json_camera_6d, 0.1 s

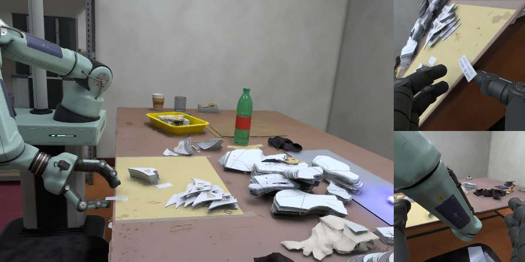R -602 -96 817, 98 16 -8, -12 32 -94, 152, tips 0 -92 177, 15 90 178, -15 90 178. L -252 173 907, 83 45 33, -22 81 -54, 40, tips 0 33 177, 15 -29 178, -15 -30 178. Camera 1182, 7 -97 -25
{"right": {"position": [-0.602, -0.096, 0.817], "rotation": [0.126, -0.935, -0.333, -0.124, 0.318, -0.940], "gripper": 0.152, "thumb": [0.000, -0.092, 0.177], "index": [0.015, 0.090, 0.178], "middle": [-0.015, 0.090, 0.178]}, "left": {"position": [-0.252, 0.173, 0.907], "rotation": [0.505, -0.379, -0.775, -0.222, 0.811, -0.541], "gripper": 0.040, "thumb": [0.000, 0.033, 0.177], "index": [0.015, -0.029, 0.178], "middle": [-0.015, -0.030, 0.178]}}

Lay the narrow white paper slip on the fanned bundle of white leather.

{"right": {"position": [-0.601, -0.096, 0.817], "rotation": [0.126, -0.935, -0.332, -0.124, 0.317, -0.940], "gripper": 0.152, "thumb": [0.000, -0.092, 0.177], "index": [0.015, 0.090, 0.178], "middle": [-0.015, 0.090, 0.178]}, "left": {"position": [-0.253, 0.171, 0.901], "rotation": [0.505, -0.379, -0.775, -0.221, 0.812, -0.541], "gripper": 0.021, "thumb": [0.000, 0.022, 0.177], "index": [0.015, -0.021, 0.178], "middle": [-0.015, -0.021, 0.178]}}
